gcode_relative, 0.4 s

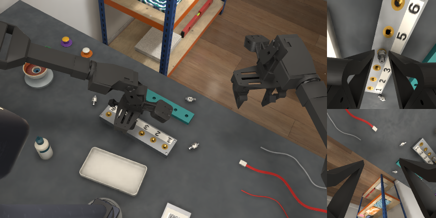R 376 -227 212, -4 4 -100, -58 81 6, 66. L 271 63 41, 0 1 -100, 99 11 0, 26. Camera -163 -172 882, 52 17 -84, 41 -91 8

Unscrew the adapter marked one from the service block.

T2 G91 G1 X0.0 Y0.0 Z0.0 A-0.1 B0.5 C-48.2 S21.9
